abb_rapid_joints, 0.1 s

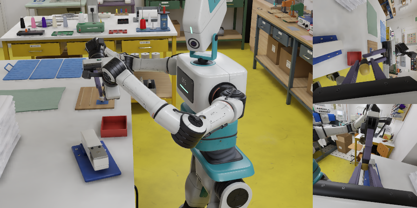R joints 82 37 -54 95 -60 69 -33, 467 9 230, -2 88 -47, 100 2 0, 26. L joints 95 44 -64 93 -53 74 56, 468 43 246, 1 -81 -58, 1 -58 81, 44. Torso joints 397. Base. Camera 646 1449 791, -23 -89 -39, -97 26 -1
T_ROB_R: MoveAbsJ [81.9,36.9,-53.9,94.5,-59.9,69.3,-33.4], vmax, fine, tool0;
T_ROB_R: g_MoveTo 26.4;
T_ROB_L: MoveAbsJ [94.5,43.9,-63.7,92.6,-53.2,74.0,55.7], vmax, fine, tool0;
T_ROB_L: g_MoveTo 44.0;
Set_torso [396.9];
Set_base [0.0,0.0,0.0];

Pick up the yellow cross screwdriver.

T_ROB_R: g_MoveTo 10.0;
T_ROB_L: MoveAbsJ [94.1,43.2,-64.2,93.5,-54.2,72.5,56.3], vmax, fine, tool0;
